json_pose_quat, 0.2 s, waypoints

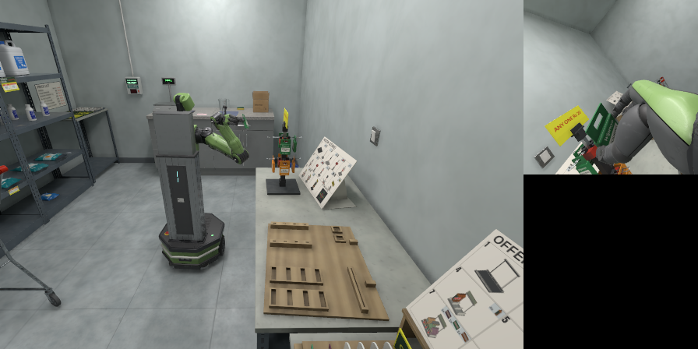R -254 -472 1226, -16 -98 -14, -94 11 32, 33, tips 14 13 124, 15 78 125, 6 45 63, -10 43 56. Base. Camera -1774 -650 1579, 91 4 -42, 5 -100 1
{"arm": {"position": [-0.254, -0.472, 1.226], "rotation": [0.562, 0.576, -0.487, 0.339], "gripper": 0.033, "thumb": [0.014, 0.013, 0.124], "index": [0.015, 0.078, 0.125], "middle": [0.006, 0.045, 0.063], "ring": [-0.010, 0.043, 0.056]}, "base": [0.000, 0.000, 0.000]}

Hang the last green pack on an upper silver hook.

{"arm": {"position": [-0.269, -0.486, 1.221], "rotation": [0.542, 0.584, -0.498, 0.343], "gripper": 0.018, "thumb": [0.015, 0.031, 0.121], "index": [0.017, 0.061, 0.122], "middle": [0.006, 0.044, 0.063]}}
